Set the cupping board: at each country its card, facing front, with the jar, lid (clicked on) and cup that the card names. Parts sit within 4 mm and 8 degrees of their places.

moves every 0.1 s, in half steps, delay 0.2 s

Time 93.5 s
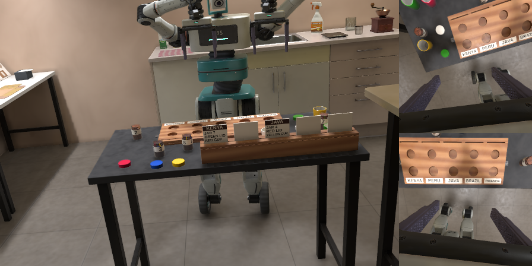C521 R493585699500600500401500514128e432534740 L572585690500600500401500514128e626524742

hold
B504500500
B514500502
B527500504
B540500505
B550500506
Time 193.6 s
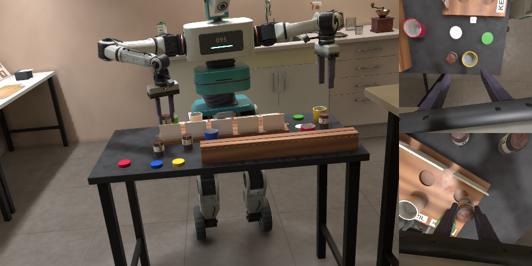C521 R453644652495599510406499465042e393564685 L624619655500600500483500599074e652563723

R503512500
R500506500
hold
hold
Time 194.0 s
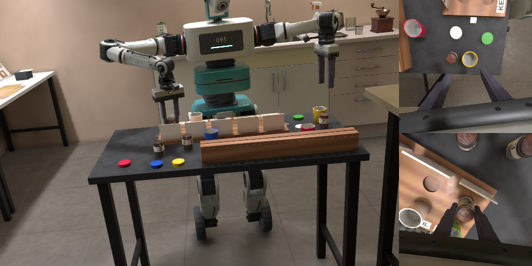C521 R455647651496599510406500465042e395565683 L624619655500600500483500599074e652563723

hold
R499504501
R497508503
R497514503
R499518501
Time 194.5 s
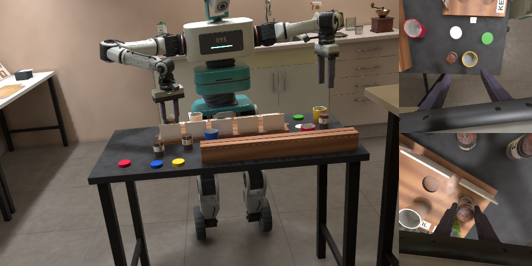C521 R455649652496599510406500465042e394565683 L624619655500600500483500599074e652563723

R500520500
R500518500
hold
R500502500
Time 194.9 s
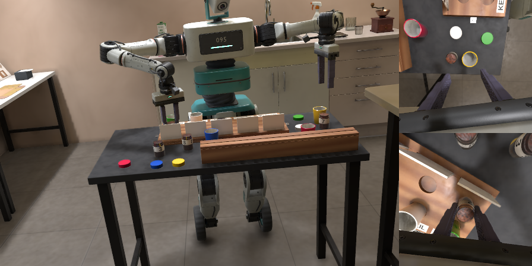C521 R455653652496599510406500465042e395567683 L624619655500600500483500599074e652563723

hold
hold
R500502500500500500518
hold
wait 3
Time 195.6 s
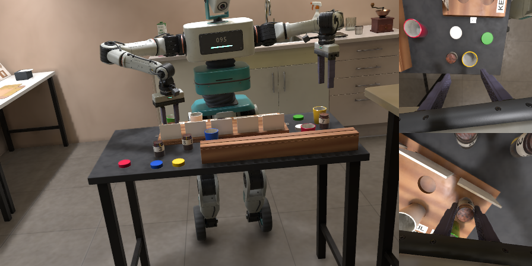C521 R455653652496599510406500465043e395567683 L624619655500600500483500599074e652563723

hold
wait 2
R500484500
R500464497500500500503
R499440493
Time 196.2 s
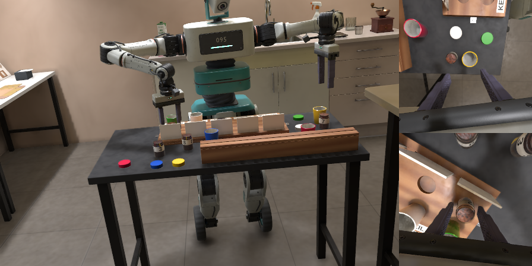C521 R455653652496599510406500465060e395566683 L624619655500600500483500599074e652563723

R497426484
R488438454497500500500e504472499
R482462422496500498500
R480484405495500497500
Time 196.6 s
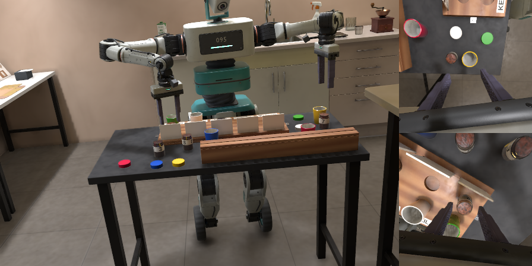C521 R453638647497600509406500465063e395562684 L624619655500600500483500599074e652563723

R480498403493500498500
R479506401492500500500
R479510401493500498500
R479516404492500497500e529502469
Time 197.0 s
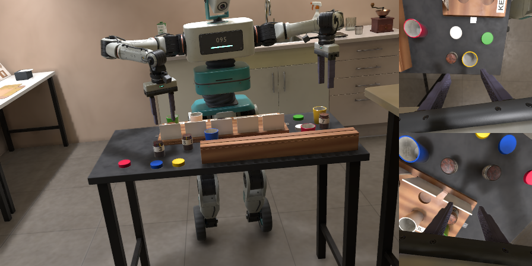C521 R449636626498600505406500465063e399561678 L624619655500600500483500599074e652563723

R479524414492500500500
R485526438
R492528464497500500500
R497518484497500500500
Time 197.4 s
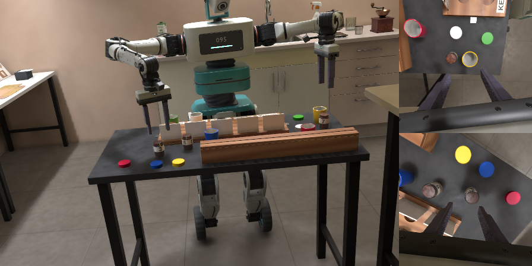C521 R445640609500600501406500465063e406563671 L624619655500600500483500599074e652563723

hold
hold
hold
R499512501
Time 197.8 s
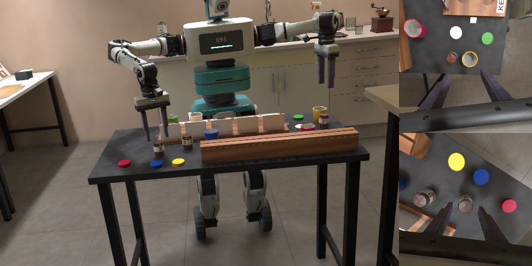C521 R445643606500600500406500465063e407564670 L624619655500600500483500599074e652563723

R497526503
R497542503
R500550500
R500542500
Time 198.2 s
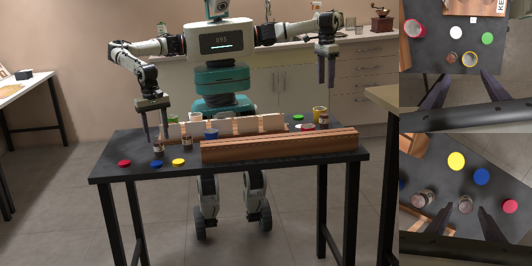C521 R444648607500600500406500465063e406566670 L624619655500600500483500599074e652563723

R500528500
R500514500
hold
hold
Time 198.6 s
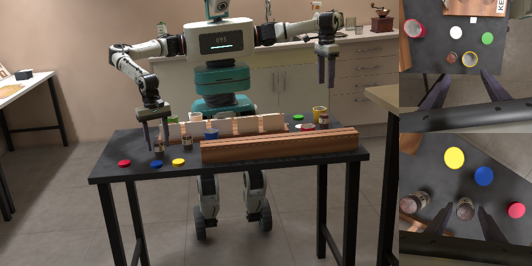C521 R445655607500600500406500465063e407569669 L624619655500600500483500599074e652563723

R500500500500500500469
hold
hold
hold
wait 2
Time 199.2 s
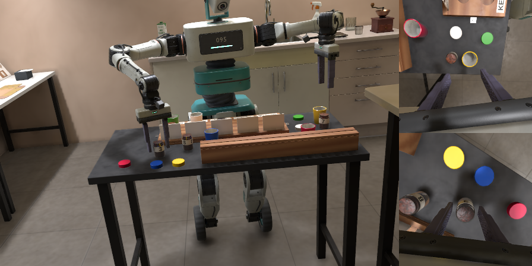C521 R445655607500600500406500465042e407569669 L624619655500600500483500599074e652563723

hold
hold
R501480501
R508460503
R529438512e501470501
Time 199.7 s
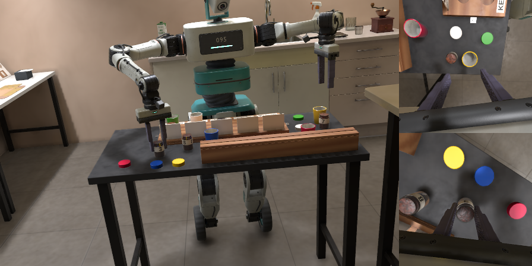C521 R445653607500600500406500465042e407569669 L624619655500600500483500599074e652563723

R554428524e506460500
R572428535
R581438540
R587446540
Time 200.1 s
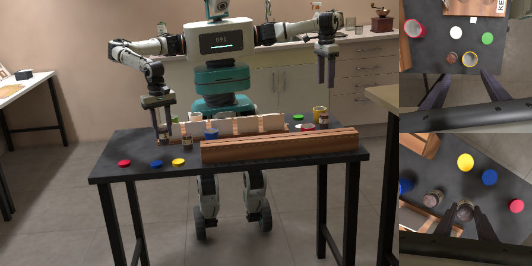C521 R457637613499600499406499465042e408562669 L624619655500600500483500599074e652563723

R591452542
R592458543e536470481
R594466545e542472478
R597472545e548478476
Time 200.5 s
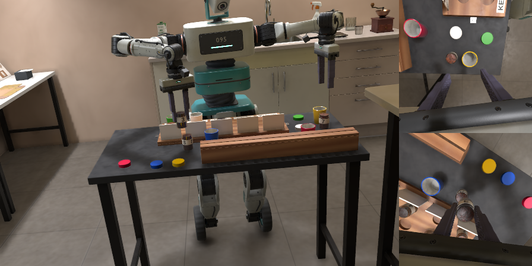C521 R474628621499600500406499465042e414556666 L624619655500600500483500599074e652563723

R599478545e555480475
R599484545e561480475
R598490547e568480477
R599494548
